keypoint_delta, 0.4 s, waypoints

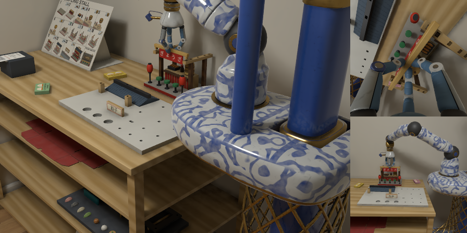R -7 473 1597, 1 100 3, 72 -2 69, 14, tips 0 -16 146, 12 8 145, -12 7 146. Base. Camera 647, 1 43 90, 100 -1 0

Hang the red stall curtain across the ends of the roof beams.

R500510499511499510491500491t500507496i499496498m502495498 B500500500
